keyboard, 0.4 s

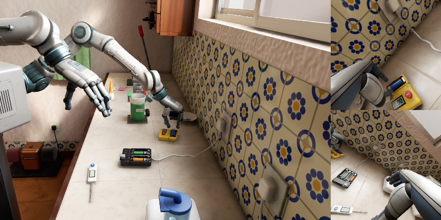R -194 267 623, 0 100 0, 99 0 -15, 93, tips 15 -10 122, 21 103 119, 4 105 123, -13 105 119, -28 101 98. L 58 482 970, 2 100 4, -100 2 9, 8, tips 15 -28 122, 15 -67 123, 6 -37 87, -8 -31 78, -18 -32 71. Camera 538, 2 39 92, 100 -5 0

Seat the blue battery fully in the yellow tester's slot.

L> a2 f3 q1
